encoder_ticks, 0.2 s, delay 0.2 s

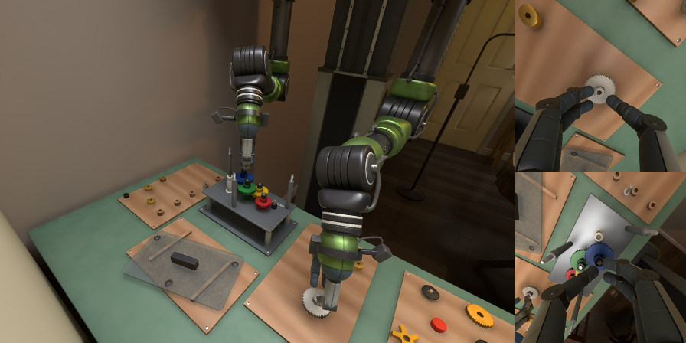R joints -22 -5 121 10 -77 165, 441 -55 157, 0 -1 -100, -79 -62 0, 5, tips 0 -11 146, 12 12 146, -12 11 147. L joints -3 6 90 -23 -63 -143, 564 232 48, -1 0 -100, 87 49 -1, 17, tips 0 18 145, 12 -17 147, -12 -17 146. Torso joints 728. Base. Camera 853 271 459, -69 -49 -53, -61 79 6
1797,1986,3425,2166,1172,3925,5,0,-11,146,12,12,146,-12,11,147,2012,2118,3069,1792,1334,417,17,0,18,145,12,-17,147,-12,-17,146,728,0,0,2048

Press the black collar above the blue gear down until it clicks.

1802,1982,3417,2173,1183,3921,0,0,-5,146,12,5,146,-12,5,147,2012,2118,3070,1792,1334,417,17,0,17,145,12,-17,147,-12,-17,146,728,0,0,2048
